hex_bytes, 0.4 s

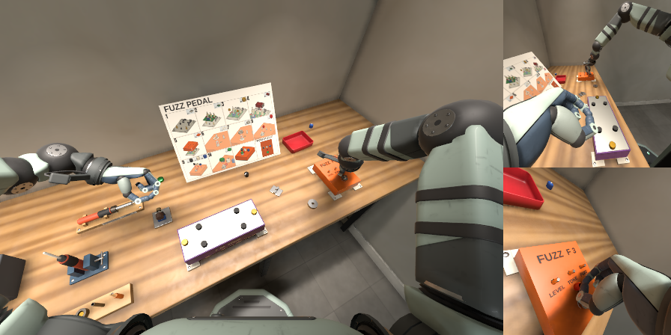R 349 592 443, 1 100 -1, 71 0 71, 0, tips 14 33 90, 16 42 91, 5 37 57, -9 35 51. L -241 414 226, 51 66 -56, -75 1 -66, 0, tips 14 -33 90, 16 -43 91, 6 -37 57, -8 -35 51. Base. Head 0 52. Camera 646, 0 79 62, 100 0 0

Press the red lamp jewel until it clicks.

7F97F585F800800800FFF80580F7FE800800800800800800800800800803806801800800800FFF800800800800800800800800800800800800800800800800800
